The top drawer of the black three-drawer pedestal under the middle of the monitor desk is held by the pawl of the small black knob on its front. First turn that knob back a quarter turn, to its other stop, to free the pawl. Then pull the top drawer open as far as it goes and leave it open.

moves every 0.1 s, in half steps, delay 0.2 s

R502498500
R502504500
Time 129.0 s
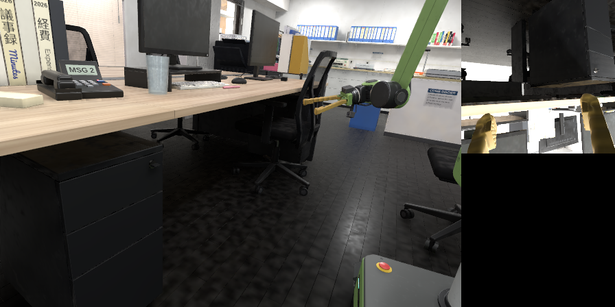C519 R577539526405529486519516403096e656407484

R502518500e485532510
R502532500e487548506
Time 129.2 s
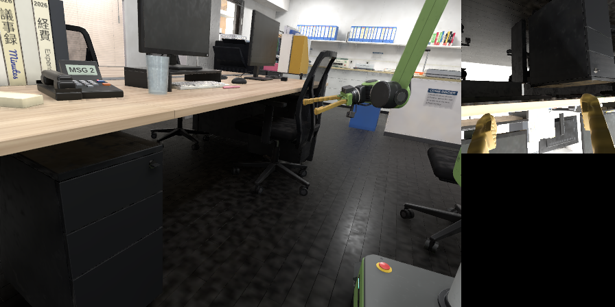C519 R577539526405529486519516403096e656407484

R502538500e486554504
R502528498e487542508
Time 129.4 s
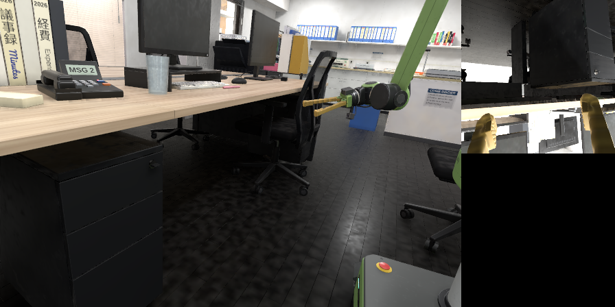C519 R577542526405529486519516403096e656408484

R500514498e485528510
Re485516512
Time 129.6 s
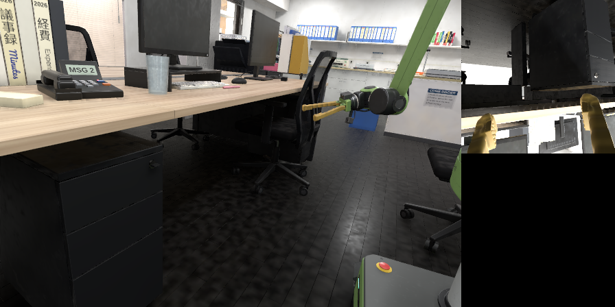C519 R577546526405529486519516403096e656413484

R502500500
hold
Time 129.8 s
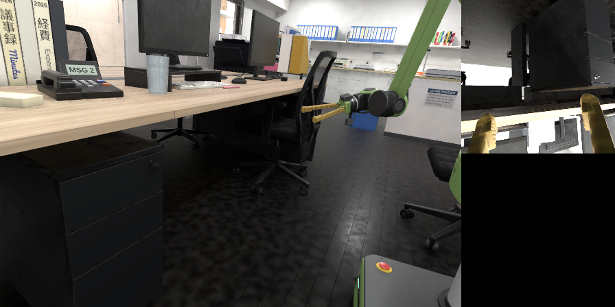C519 R577547526405529486519516403096e656415483

hold
R493500493504498500460
R480502484506494499460
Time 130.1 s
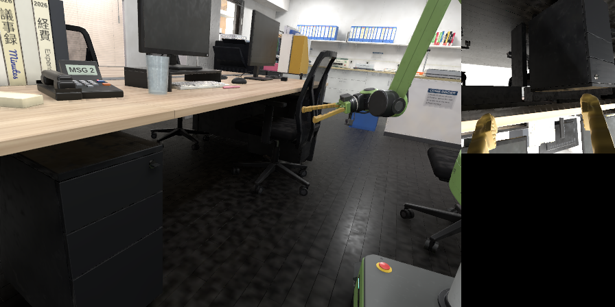C519 R577547526405529486519516403096e656415483

R462506470512490497460
R445510460518486496460
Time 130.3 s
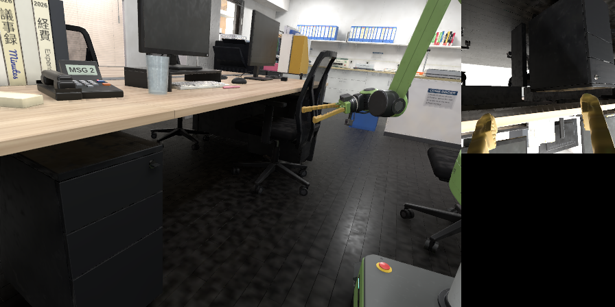C519 R576547525405529486520518404096e655415483

R429514446524482497460
R423516438526478497460
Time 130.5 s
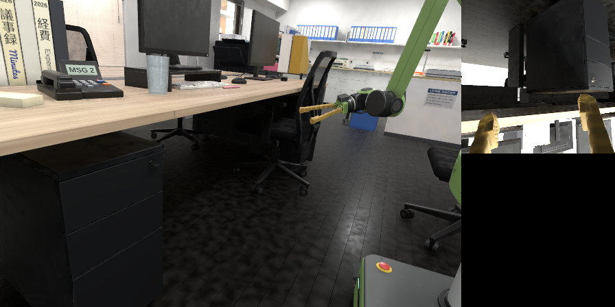C519 R571548522407531483524522406084e651414481

R420516433528478497460
R418516433528478499467
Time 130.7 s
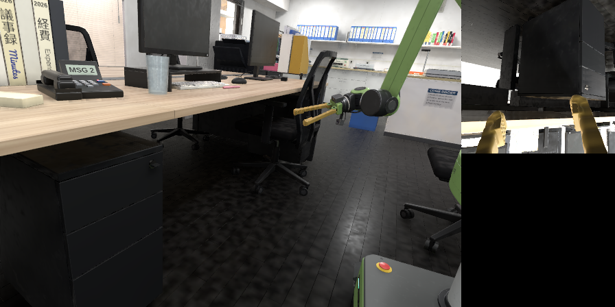C519 R563550516408534479531530410066e645414479

R420518435526478501500
R420520435525476503500
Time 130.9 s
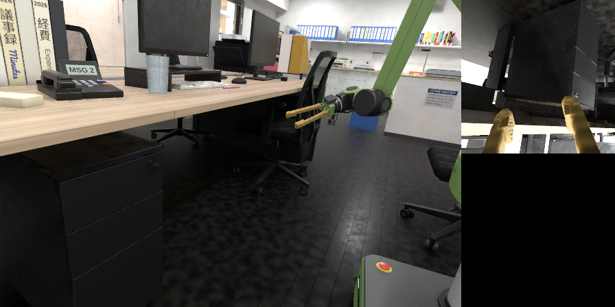C519 R555552509410537476539539416048e639414476

R420520433525476505500
R418518435525478507500
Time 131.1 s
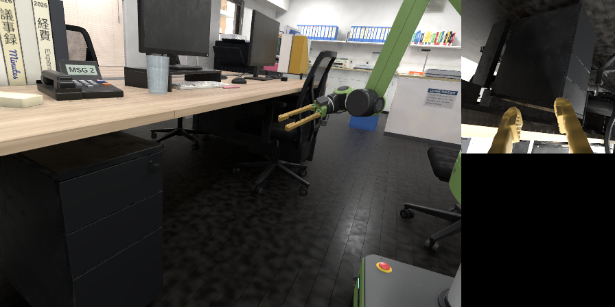C519 R546554502412539472545546424030e632415473

R418516435525480509500
R420518435525480511500
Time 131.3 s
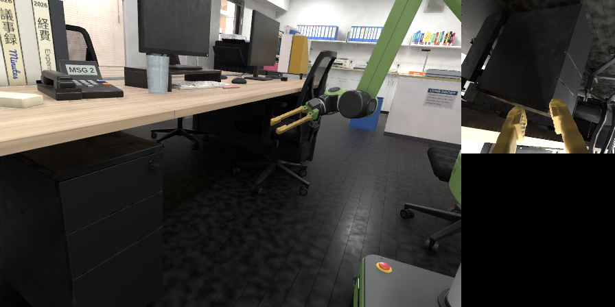C519 R537556495414540468550554433028e626416471

R420518433524480513500
R420516435522480514500
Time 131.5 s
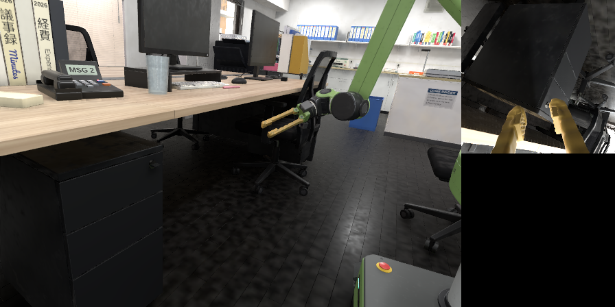C519 R531558490415540466553560439028e623417470

R418516435522482516500
R418514435520482518500
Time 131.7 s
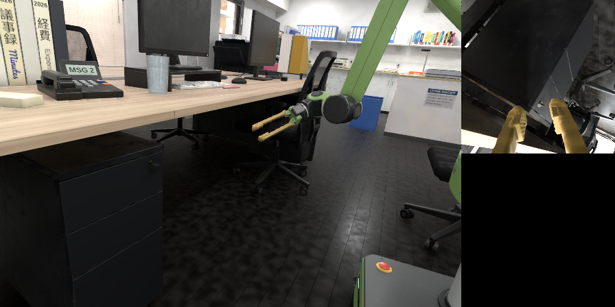C519 R520561481416539463554569451028e613421466

R418514435518484520500
R420514433519484522500
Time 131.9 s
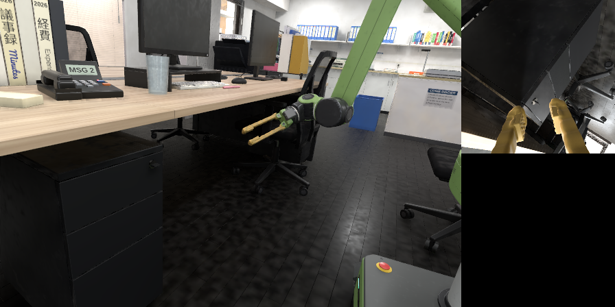C519 R511562474416538460553575461028e607424463

R420514433519486524500
R420514433517486524500
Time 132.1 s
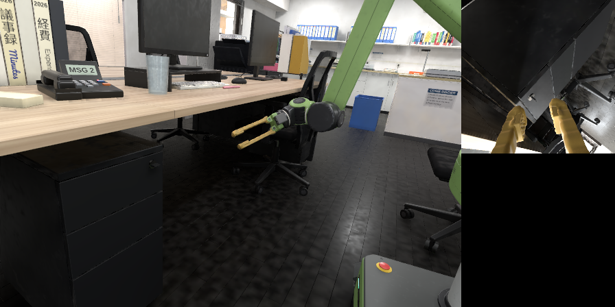C519 R502564467416535458549581469028e600428460

R420512433517488526500
R422514432515490528500
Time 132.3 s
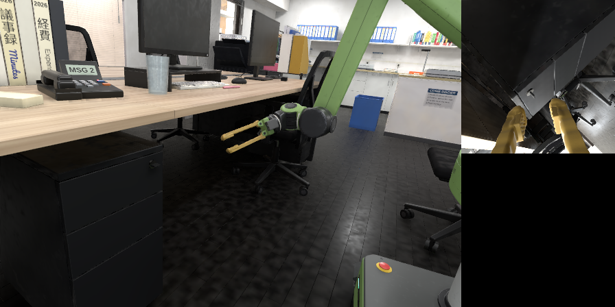C519 R494566460416530455543587477028e594433457

R422514430515492528500
R422514432514492531500
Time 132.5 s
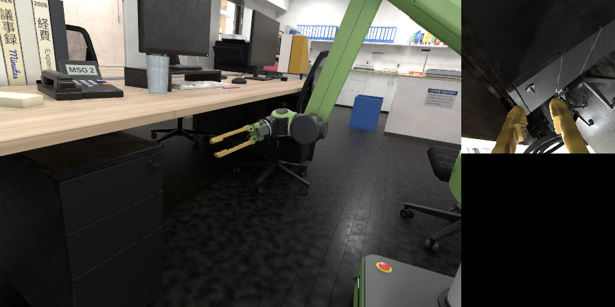C519 R485567453415525453536592485028e587438454

R426514432514494533500
R428516436512496531500
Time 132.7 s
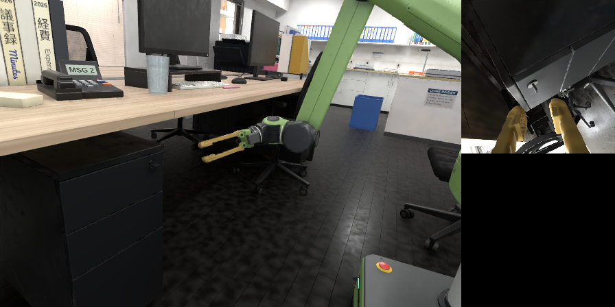C519 R477569445414519452527596490028e581444450

R441512444509500527500
R455510457506500521500
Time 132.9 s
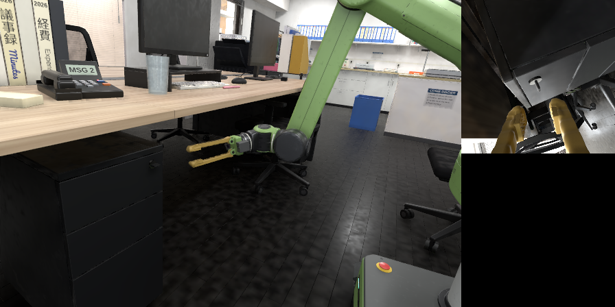C519 R469571438414511451515599496028e575451446

R471506471504500516500
R482504484503502510500
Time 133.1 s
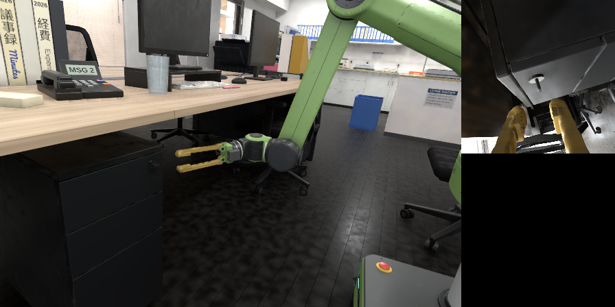C519 R463573432413505451506600498028e571456443

hold
R500498498500500502500
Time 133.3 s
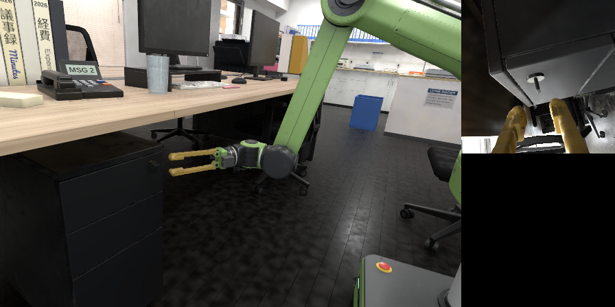C519 R460573430413501451501600500028e570459442

hold
hold
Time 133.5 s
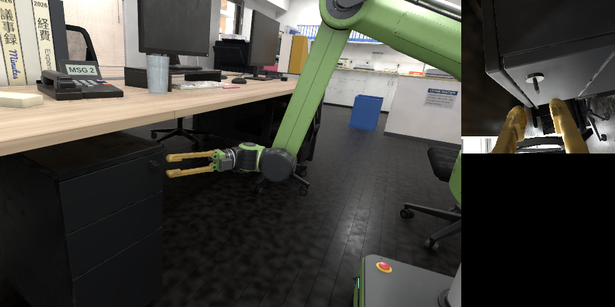C519 R459574429413500451500600500028e570459441

hold
hold
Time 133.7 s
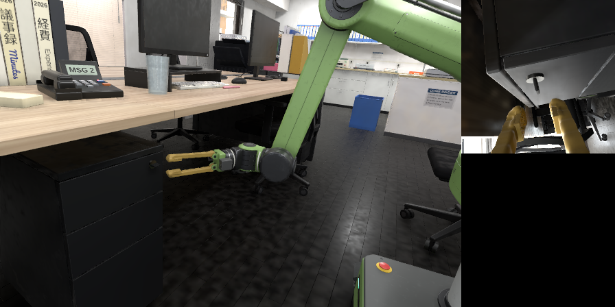C519 R459574429413500451500600500028e570460442

hold
R502496498
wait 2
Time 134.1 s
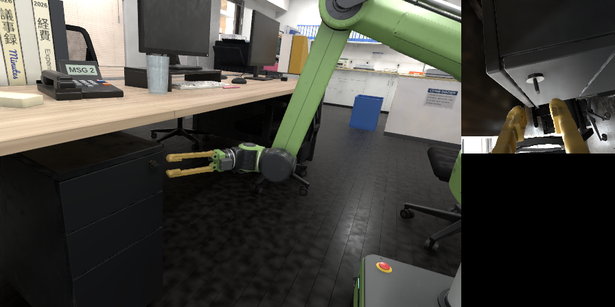C519 R459574429413500451500600500028e570459441

hold
R494498501500504500500
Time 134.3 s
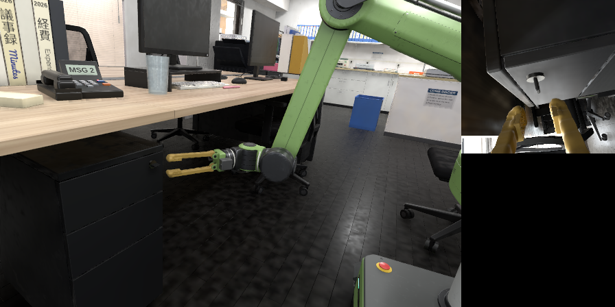C519 R459573429413500451500600500028e570459441

R486498500500508500500
R478500498500514500500
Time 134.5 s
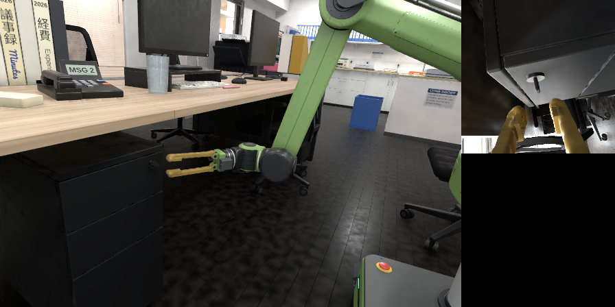C519 R459573429412500452500600500028e569459441

R474500499500518500490
R473500497500520500500
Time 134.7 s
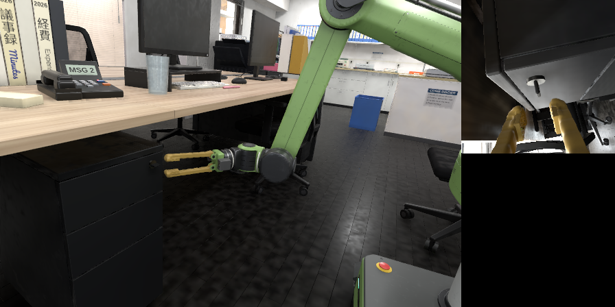C519 R457574429410500456500600500028e569459439

R475500497500516500500
R484500500500512500500
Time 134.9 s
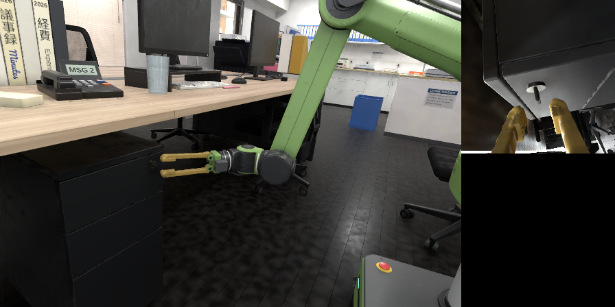C519 R454574429407500462500600500028e568460436

R490498499500508500500
hold
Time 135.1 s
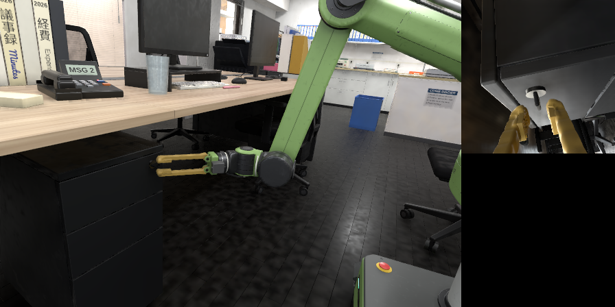C519 R452574429406500465500600500018e567460435

hold
hold
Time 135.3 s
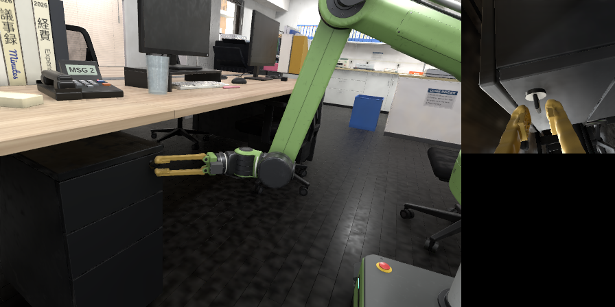C519 R451574429405500468500600500018e567460434

R500498500500500500482
hold
hold
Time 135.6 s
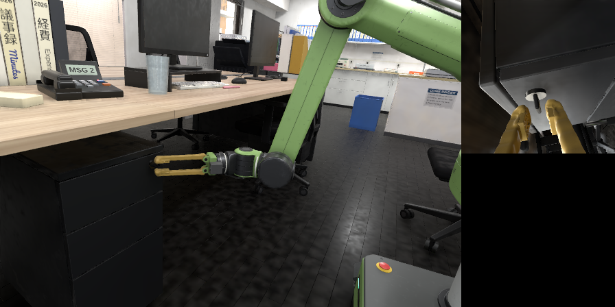C519 R451574429405500468500600500018e567460434

R502498500
hold
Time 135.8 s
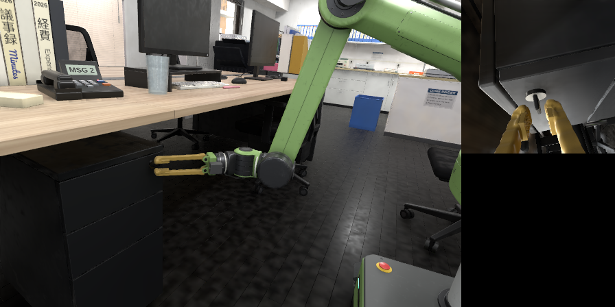C519 R451574429405500468500600500013e567460434

hold
hold
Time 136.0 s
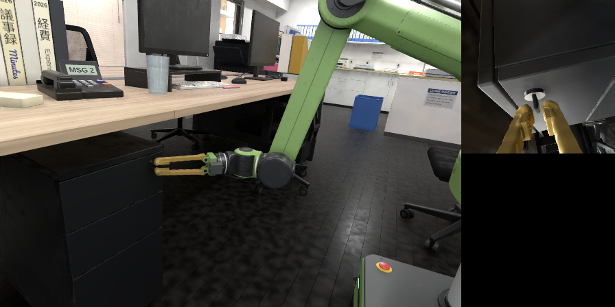C519 R451574429405501468501600500008e567460434

hold
hold
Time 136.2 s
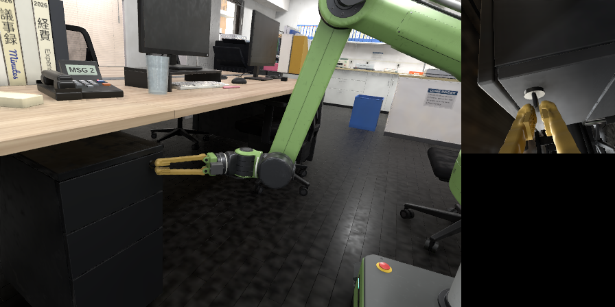C519 R451574428405500468501600500005e567460434

hold
R498496502504500500500
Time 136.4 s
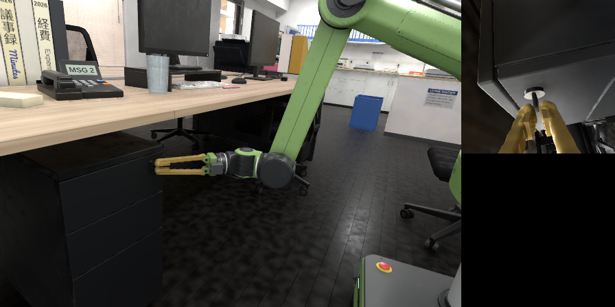C519 R451574428405500468501600500004e567460434

R498496502509500495500
R498496502519500488500
R498498502526502483500
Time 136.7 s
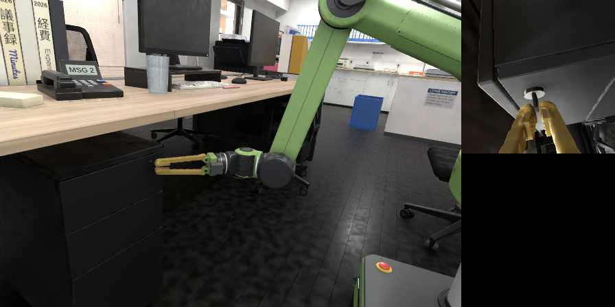C519 R451574428405502467501600502004e567458433

R498498502532502482500
R498498502534500482500
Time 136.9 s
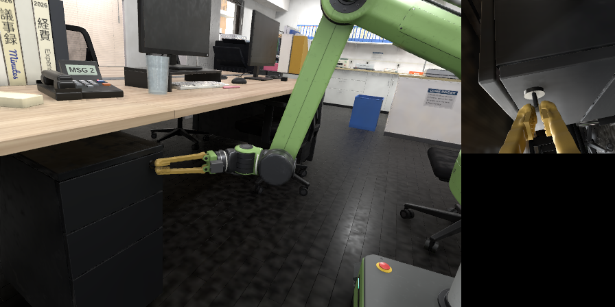C519 R451574428406507468505600507004e568456433

R498498502534500480500
R498498502534500480500
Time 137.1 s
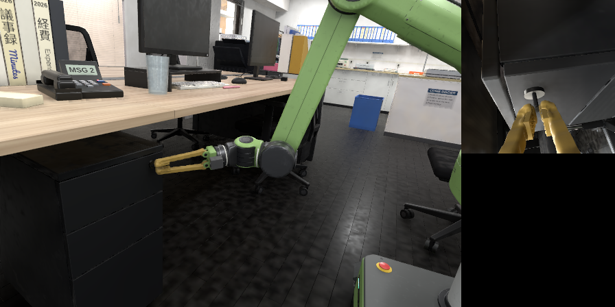C519 R451575428407520470514597520004e571447431

R498498502534500482500
R498498502534500482500
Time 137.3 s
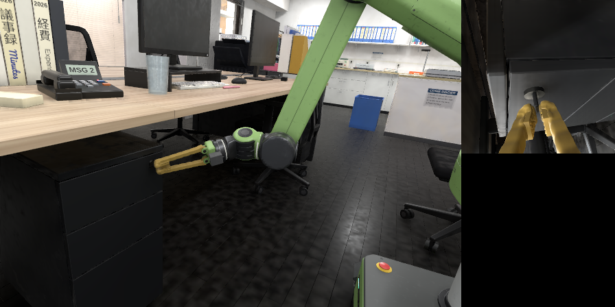C519 R452575429409530473521592532004e574441428

R498498502534498480500
R498498502534498480500
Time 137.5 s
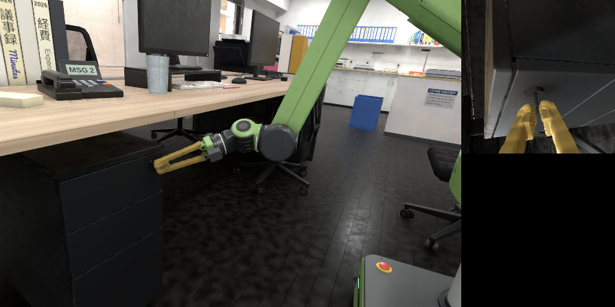C519 R452575429411540477528586542004e576437425

R498498502532498480500
R498498502532500480500
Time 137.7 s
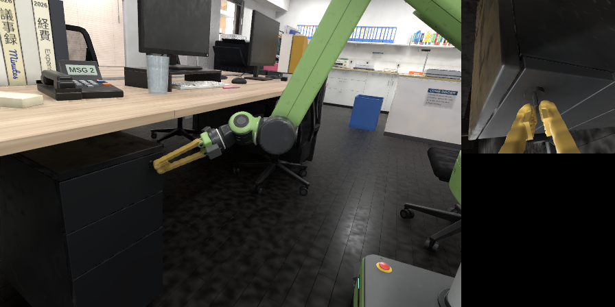C519 R452575429415549482534578552004e578432422

R498498502534500480500
R498498502534498480500
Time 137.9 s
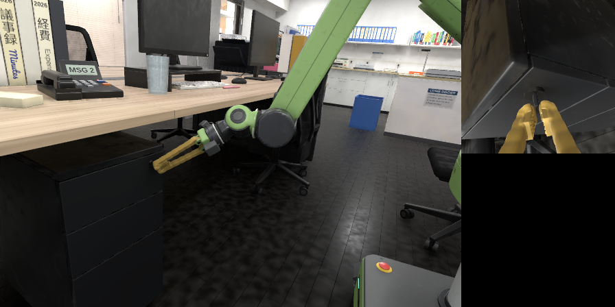C519 R452575429419557488539569561004e580429419

R498498502532498480500
R498498502532498480500
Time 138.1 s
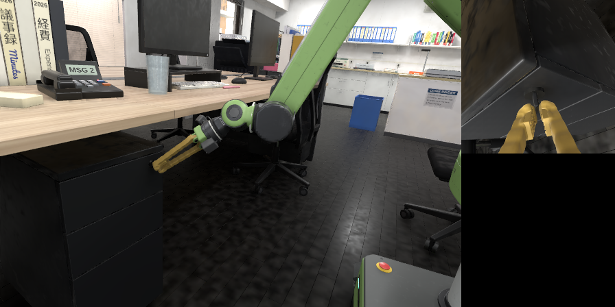C519 R452575429422562494544561567004e580428417

R498498502534498480500
R498498502534498480500
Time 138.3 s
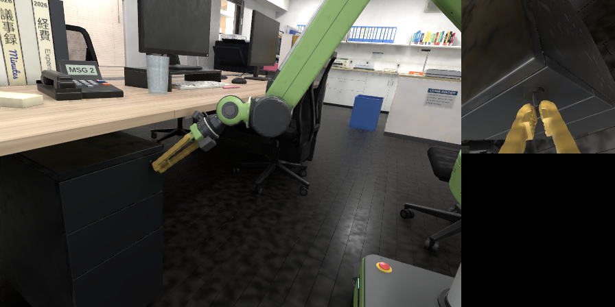C519 R452575429428569504548546574004e582425412

R498498502534498480500
R498498502532498480500
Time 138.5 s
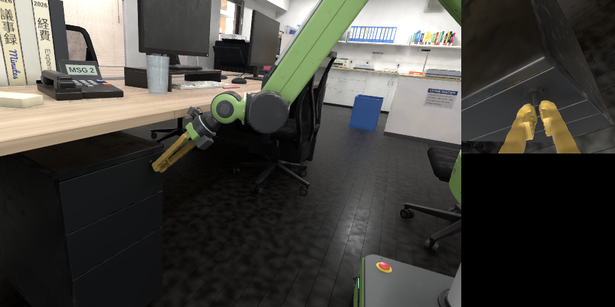C519 R452575429434574512551533579004e582424409

R498498502532498480500
R498498502532498480500
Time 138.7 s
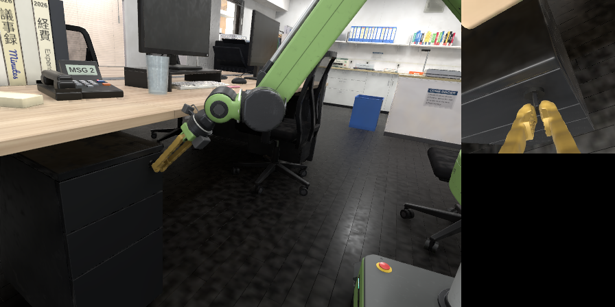C519 R452575429439576522553519582005e581425406

R498498502534498478500
R498498502534498478500
